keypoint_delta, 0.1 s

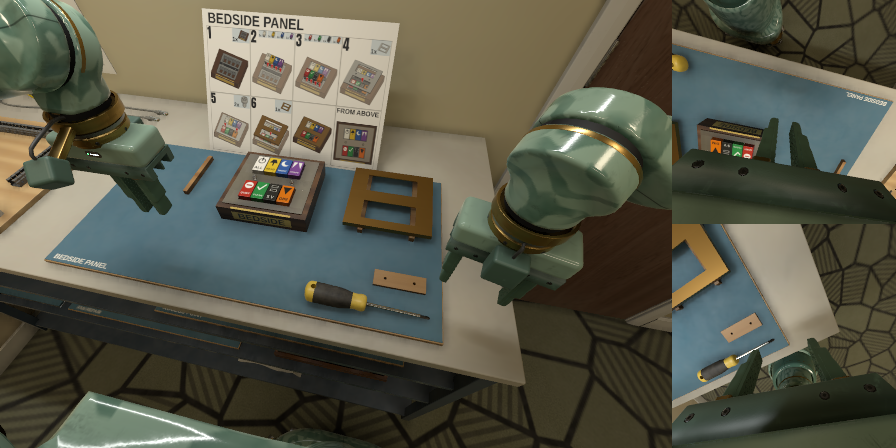R 182 347 173, 1 100 0, 89 -1 -45, 64. L -262 313 283, 0 100 0, -98 0 20, 17. Base. Head 12 52. Camera 474, 0 79 62, 100 0 0

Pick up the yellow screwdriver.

R477505504520500520477501478 L500500500 B500500500
